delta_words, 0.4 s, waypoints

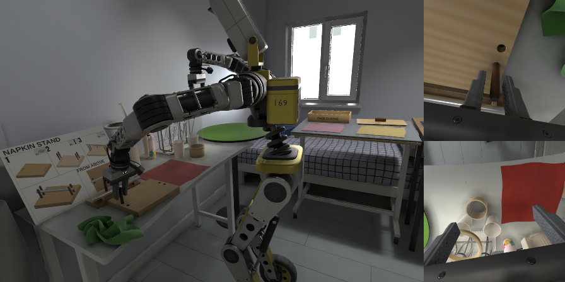R -78 133 1279, 0 100 0, -38 0 -92, 110. L -375 428 844, -20 97 12, -55 -1 -84, 26. Base. Camera 1240, -2 28 96, 100 7 0

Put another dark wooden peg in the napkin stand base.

L left 6 up 56 away 7 tipaway 0 B500500500
